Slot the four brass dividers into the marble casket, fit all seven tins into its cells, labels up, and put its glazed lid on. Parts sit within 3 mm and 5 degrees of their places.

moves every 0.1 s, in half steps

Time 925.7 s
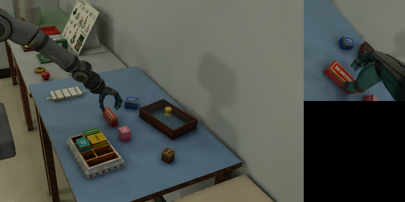C530 R461680538500600500587500549041t513512604i520566605m505566606e382586500

hold
hold
R500514500
R500526500t500503501i500497500m500496500
R500538500t500505501i500495500m500494500
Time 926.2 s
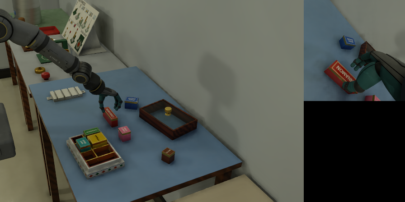C530 R461682538500600500587500549040t513513604i520565605m505565606e383586500

R501538499t500505500i500495500m500494500
R500528500t500506500i500495500m500494500
Rt500505500i500494500m500494500
R500504500t500505500i500494500m500494500
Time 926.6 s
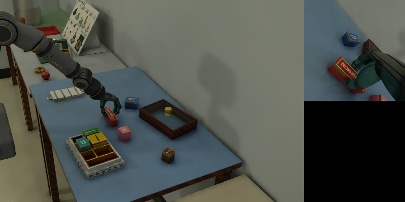C530 R461687538500600500587500549028t513519605i520559606m505558606e386588499

Rt500501500i500494500m500499500
Rt500505499i500498500m500497499
Rt500511498i500497499m500495498
Rt501516496i499495498m500493497
Rt501516496i499494498m500493497
Rt501516496i499492498m499491497
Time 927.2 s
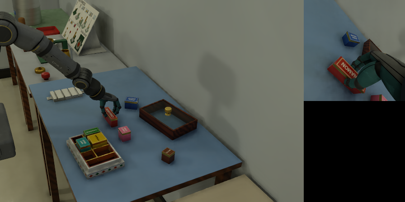C530 R461687538500600500587500549023t513521605i520556605m505556606e386588499

hold
hold
R500478494500504500500
R501456486500508500500
R502428466500522500500
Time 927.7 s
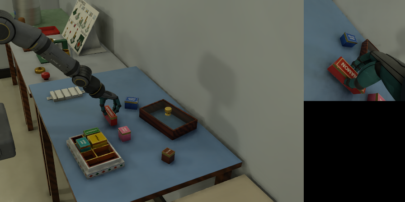C530 R461683537500600500589500546023t513520605i520556606m505556606e384587500

R503410441500536500500
R504400412500554500500
R503404391500568500500
R504430377500576500500
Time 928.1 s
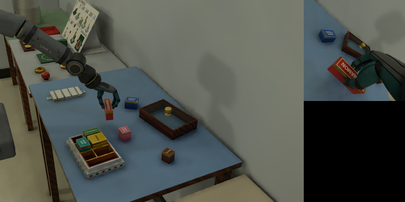C530 R462668523500600500598500519023t513520605i520556606m505556606e372581503

R504460371500580500500
R506484370500582500500
R507494369500582500500
R507498369499582501500
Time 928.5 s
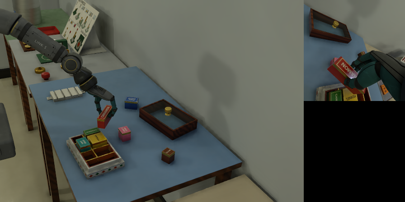C530 R462665502500600501596500474023t513520605i520556606m505556606e367581508

R507498369497580500500
R506500370497580500500
R504502371497580500500
R505512378497574500500
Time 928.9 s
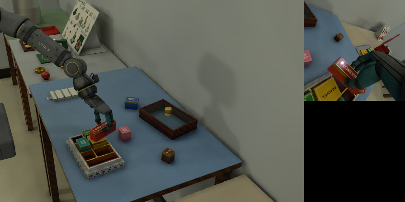C530 R463665481500600500575500434023t513520605i520556606m505556606e372585515

R505522393499566499500
R504534415499552499500
R503538441500538500500
R502530466
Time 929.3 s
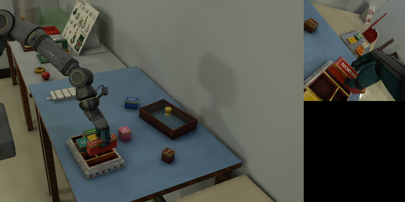C530 R463670468500600500555500417023t513520605i520556606m505556606e381592519

R501518483499510501500
hold
hold
hold
hold
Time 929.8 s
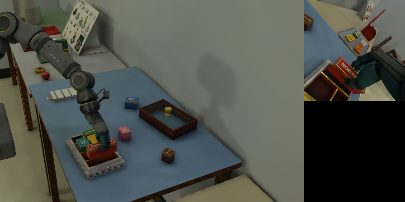C530 R463672466500600500551500414023t513520605i520556606m505556606e383594520

R500510500
R501522499
R500530497500498500500
R500528497
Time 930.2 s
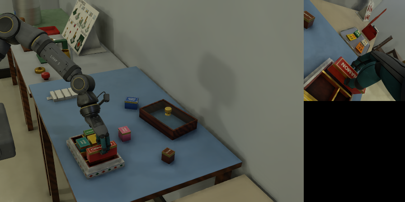C530 R463676466500600499552500414023t513520605i520556606m505556606e384595520

R500524497
R501522499
R501522499
R500524500
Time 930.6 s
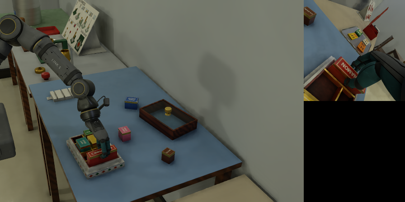C530 R463679466500600499552500415023t513520605i520556606m505556606e386596520

R500524500
R500522500
R500516500
hold
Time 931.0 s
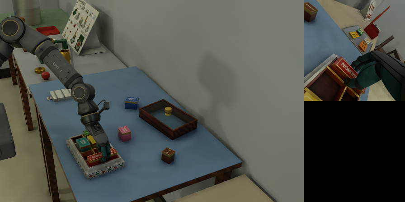C530 R463683466500600499552500415023t513520605i520556606m505556606e387598520

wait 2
Rt501512497i499494498m500494498
Rt500504499i500498499m500498499
Rt500499500i500501500m500501500
Rt500499500i500501500m500501500
Rt500498500i500502500m500502500
Rt500498500i500502500m500502500
Rt500495500i500506500m500506500
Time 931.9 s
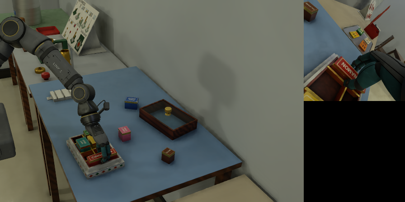C530 R463683466500600499552500415029t513517605i520559605m505559606e387598520

Rt500496500
Rt500498500
hold
R501496499
R501480499
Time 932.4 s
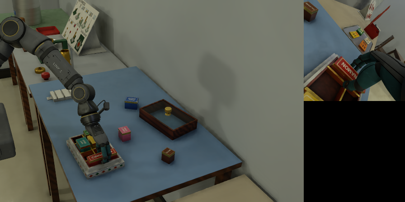C530 R463683466500600499552500415037t513514605i520564605m505564606e387598520

R501460499
R500442500
R500436500
R500452500
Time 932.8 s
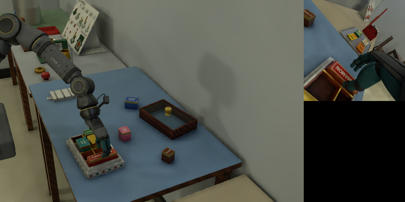C530 R463675466500600500552500415037t513514605i520564605m505564606e384595520

hold
hold
hold
hold
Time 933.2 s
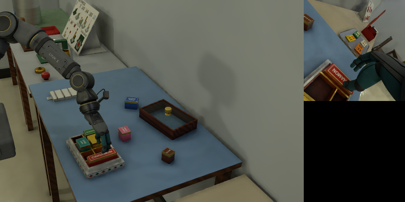C530 R463672466500600500552500415037t513514605i520564605m505564606e383594519

B501500500
B509503500
B523508500
B537513499
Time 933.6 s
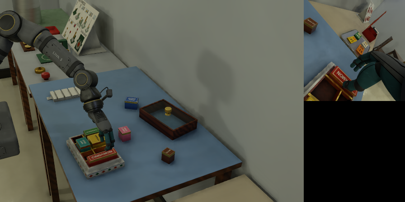C530 R467672470500600500552500415037t513514605i520564605m505564606e386594522

B546516499
B548516500
B542514500
B530510499
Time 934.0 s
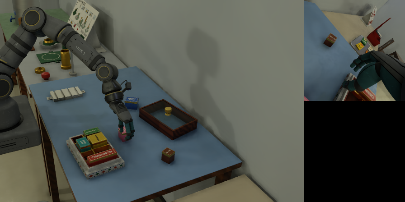C530 R481672484500600499552500415037t513514605i520564605m505564606e400594537

B514505499
hold
hold
hold
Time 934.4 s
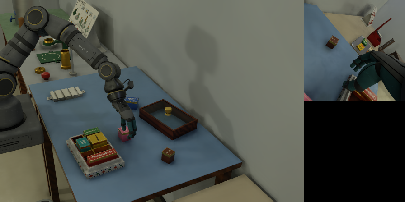C530 R483672486500600500552500414037t513514605i520564605m505564606e403594539

hold
hold
hold
R516488496500496500500t500497500i500504500m500504500
R533478492500492500500t500494500i500506500m500506500
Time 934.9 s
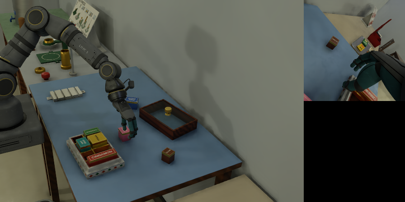C530 R484671486500600499553500415040t513513605i520566605m505566606e403594539

R563480486500484500500m500506499
R590490480500476500500
R616506475500468500500
R631522472501464499500
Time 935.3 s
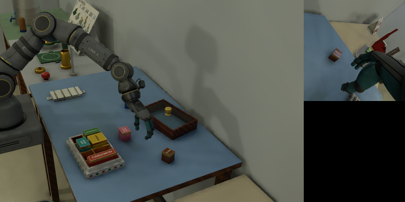C530 R499670483499600499564500423049t512509605i520570605m505570605e410597533

R627536470501464499500
R614544474503468497500
R584548480503476497500
R556544487500484497500
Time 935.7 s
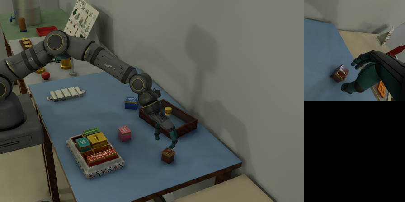C530 R515676479499600500575501434049t513509605i520570605m505571605e423608521

R530532494
R514516498500496497500
hold
R501502499
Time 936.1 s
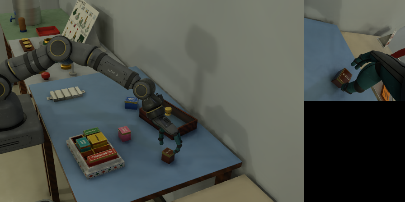C530 R519680478500600500577500437049t512509605i520570605m505571605e426612518

hold
hold
R500510500
R500520500t500502500i500497500m500497500
R500528500500498500500t500504500i500495500m500495500
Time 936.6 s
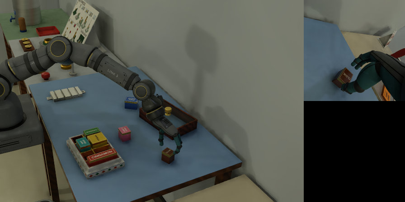C530 R519682478500600500577500437048t513509605i520569605m505570605e426612518

R500530500i500495500
R500522500t500504500i500495500m500495500
Rt500504500i500495500m500495500
Rt500504500i500495500m500495500
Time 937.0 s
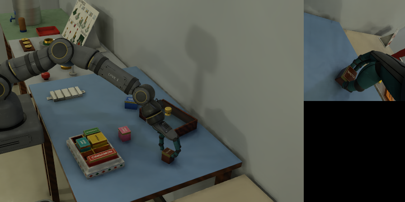C530 R519686478500600500578500437037t513513605i520563605m505564605e427614518

Rt500505500i500495500m500495500
Rt500500499i500499500m500495500
Rt500504499i500498500m500499500
Rt501510498i499496499m500498499
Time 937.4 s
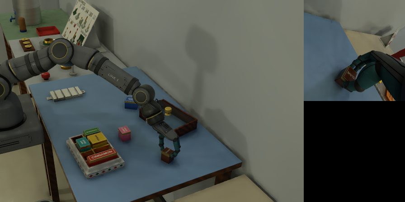C530 R519686478500600500578500437033t513514604i520560606m505560605e427614518

Rt501515497i499494498m500496498
Rt501515497i499493498m500494498
Ri499492498
R500498500
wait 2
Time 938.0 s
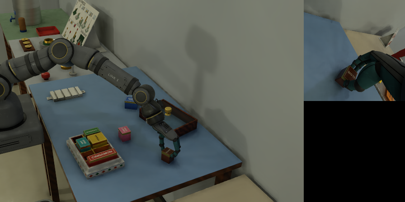C530 R519686478500600500578500437031t513516604i520560605m505560605e427614518

R496480501500504500500
R486462502500508500500
R463446507500524500500
R439438510500540500500
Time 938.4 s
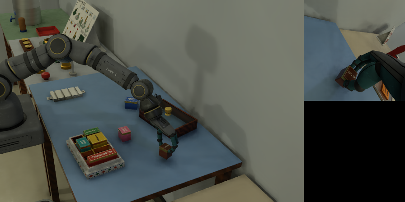C530 R515680479500600500573500432031t513516604i520560605m505560605e425611520

R417440516500556500500
R402444517500568500500
R393450516499574501500
R389454518499576501500
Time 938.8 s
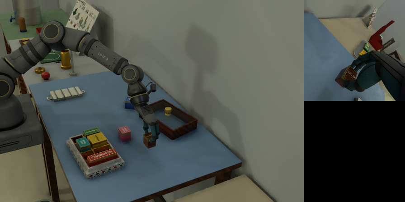C530 R500671482501600500544500410031t513516604i520560605m505560605e417604532

R387454519499578501500
R387458519500578503500
R387466519500578503500
R387476519500578503500e464500547
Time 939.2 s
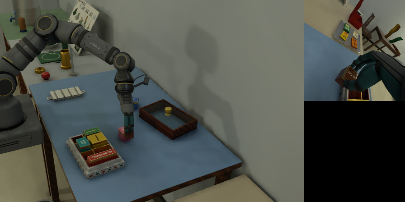C530 R482665485501600500502500400031t513516604i520560605m505560605e409601542

R387486519499578501500
R389494520499578501500
R389498520500578503500
R389500520500578503500
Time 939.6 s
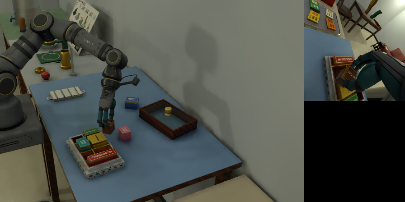C530 R464664488501600500460500409031t513516604i520560605m505560605e404601549

R389502518500578503500
R390506519501576501500
R399512517501570501500
R412522516501562501500
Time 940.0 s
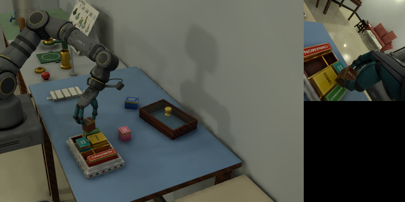C530 R446665491501600500426501432031t513516604i520560605m505560605e399601552

R432532511500548503500
R450538508500534503500
R471528504500520503500
hold
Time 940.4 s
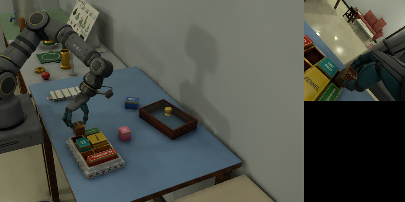C530 R438670493500600500415500447031t513516604i520560605m505560605e398602554

R497506500
R500502500
hold
hold
R501512499501502501500
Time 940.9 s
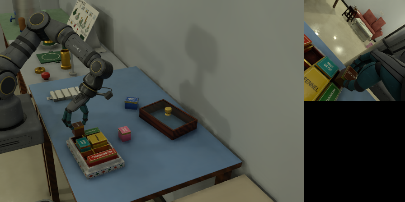C530 R438671493500600500414500448031t513516604i520560605m505560605e399603554

R500522497500504503500
R500530497501504504500
R500528497501504504500
R501526499500502503500
